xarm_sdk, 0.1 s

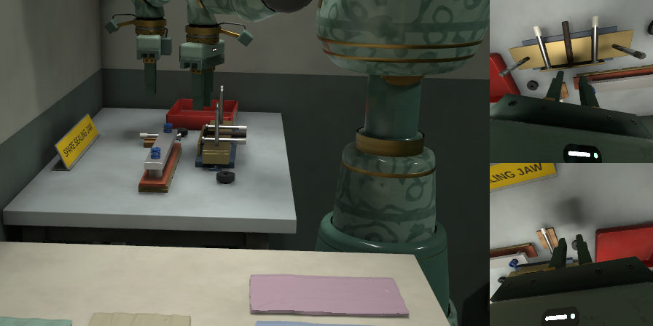R 484 -226 904, 0 -1 -100, 5 -100 1, 19. L 362 -100 905, 0 0 -100, 35 94 0, 30. Base. Camera 249 1390 1202, 2 -96 -27, -100 -2 3
right.set_servo_cartesian([484.2, -225.9, 904.3, 179.5, 0.1, 2.9])
right.set_gripper_position(150)
left.set_servo_cartesian([362.3, -99.7, 905.3, -179.8, 0.1, 159.5])
left.set_gripper_position(231)
base.move(0.0, 0.0, 0.0)

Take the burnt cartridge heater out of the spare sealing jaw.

right.set_servo_cartesian([484.1, -225.3, 904.4, 179.5, 0.1, 2.9])
left.set_servo_cartesian([316.8, -101.1, 900.9, -179.8, 0.1, 170.5])
